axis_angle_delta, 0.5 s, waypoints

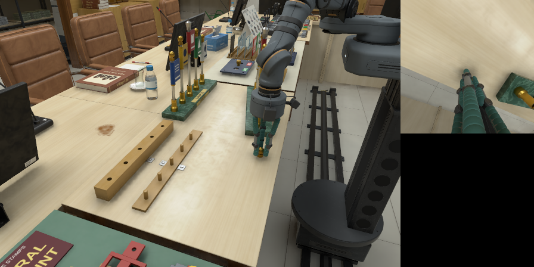R 372 457 23, 0 0 -100, 97 -26 0, 20. Base. Camera 294 1225 535, 30 -80 -52, -94 -35 0

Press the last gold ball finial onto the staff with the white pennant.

position: -0.9 -2.4 7.7; rotation: -0.45 -0.47 -0.76 0.6; gripper: 1.0
